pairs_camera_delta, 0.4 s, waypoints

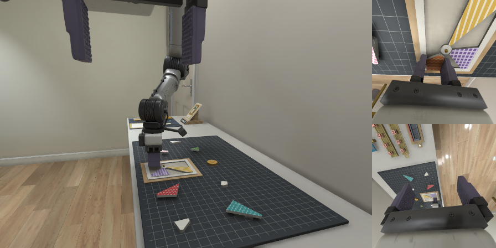R -45 -73 205, -1 97 22, -96 5 -28, 94. L -108 124 705, -1 97 23, 14 23 -96, 34. Base. Camera 314, 1 -97 -22

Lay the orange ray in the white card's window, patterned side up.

R: position x=+0 y=+1 z=+0 | L: position x=+1 y=+5 z=+0 rotation rx=+0.0 ry=+0.7 rz=+0.0 grip=-2 | base forward=+0 left=+0 turn_left=+0.0
